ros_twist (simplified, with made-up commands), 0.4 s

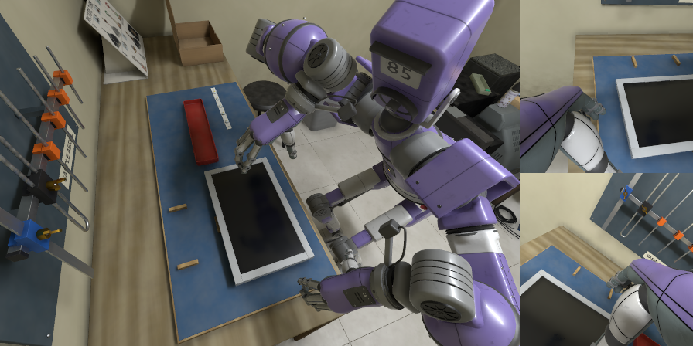R 485 5 246, 0 0 -100, 100 0 0, 96, tips 15 -12 123, 21 106 124, 4 106 125, -13 107 122. L 435 232 134, -22 -54 -81, -93 -14 34, 96, tips 15 12 123, 21 -106 124, 4 -106 125, -13 -107 122. Base. Camera 643 332 660, -24 -57 -78, -94 34 4

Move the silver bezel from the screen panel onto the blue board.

right_twist: {linear: {x: 0.000, y: 0.000, z: 0.000}, angular: {x: 0.00, y: 0.00, z: 0.00}}
right_gripper: {position: 0.096}
right_thumb: {thumb_x: 0.000, thumb_y: 0.000, thumb_z: 0.000}
right_index: {index_x: 0.000, index_y: 0.000, index_z: 0.000}
right_middle: {middle_x: 0.000, middle_y: 0.000, middle_z: 0.000}
right_ring: {ring_x: 0.000, ring_y: 0.000, ring_z: 0.000}
left_twist: {linear: {x: 0.025, y: -0.067, z: 0.000}, angular: {x: -0.15, y: 0.30, z: 0.22}}
left_gripper: {position: 0.096}
left_thumb: {thumb_x: 0.000, thumb_y: 0.000, thumb_z: 0.000}
left_index: {index_x: 0.000, index_y: 0.000, index_z: 0.000}
left_middle: {middle_x: 0.000, middle_y: 0.000, middle_z: 0.000}
left_ring: {ring_x: 0.000, ring_y: 0.000, ring_z: 0.000}
cmd_vel: {linear: {x: 0.000, y: 0.000}, angular: {z: 0.000}}
